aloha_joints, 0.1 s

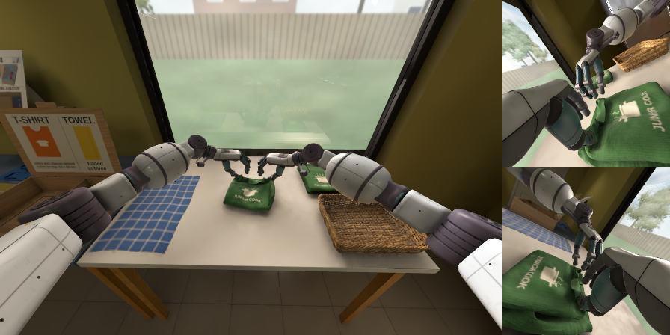R joints 91 38 -65 78 107 -41 -46, 883 -72 79, 17 36 -92, 43 81 40, 27, tips 22 36 153, 30 83 154, 6 83 154. L joints 97 29 -70 60 123 -54 -67, 912 51 75, 7 -39 -92, -24 89 -39, 34, tips 21 -31 153, 30 -85 154, 6 -86 155. Torso joints 412. Base. Head 0 35. Camera 232 0 581, 82 0 -57, 0 -100 0
[1.696, 0.515, -1.218, 1.046, 2.149, -0.947, -1.167, 0.29, 0.021, -0.031, 0.153, 0.030, -0.085, 0.154, 0.006, -0.086, 0.155, 1.590, 0.665, -1.142, 1.359, 1.864, -0.717, -0.794, 0.23, 0.022, 0.036, 0.153, 0.030, 0.083, 0.154, 0.006, 0.083, 0.154, 0.412, 0.000, 0.000, 0.000, 0.000, 0.609]

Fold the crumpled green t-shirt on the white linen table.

[1.676, 0.507, -1.208, 1.028, 2.195, -0.949, -1.252, 0.29, 0.021, -0.032, 0.153, 0.030, -0.085, 0.154, 0.005, -0.086, 0.155, 1.553, 0.658, -1.115, 1.359, 1.890, -0.696, -0.858, 0.25, 0.022, 0.033, 0.154, 0.030, 0.082, 0.154, 0.006, 0.083, 0.154, 0.412, 0.000, 0.000, 0.000, -0.001, 0.609]
